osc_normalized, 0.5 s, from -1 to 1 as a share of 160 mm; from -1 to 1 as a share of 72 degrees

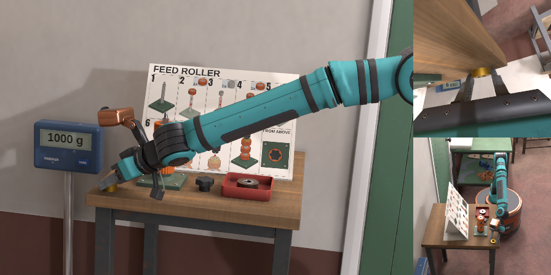R 969 318 18, 81 1 -58, -1 100 0, 39. Base. Camera -6 1515 528, 49 -83 -24, -85 -52 6

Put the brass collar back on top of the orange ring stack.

[-0.041, -0.033, 0.298, -0.003, 0.002, 0.010, 1.00, 0.000, 0.000, 0.000]
